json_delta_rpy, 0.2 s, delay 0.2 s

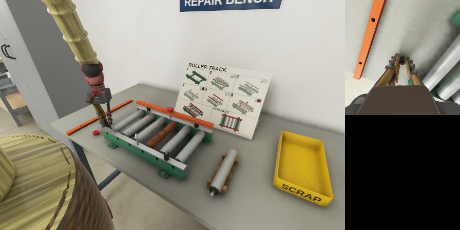R 394 480 33, 0 0 -100, 69 -72 0, 18. Camera 174 -271 498, 56 64 -52, 74 -67 -3

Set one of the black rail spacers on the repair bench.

{"arm": {"position": {"x": 0.3, "y": 0.0, "z": -0.2}, "rotation": {"roll": -0.1, "pitch": 0.1, "yaw": 0.0}, "grip": 0.26}}
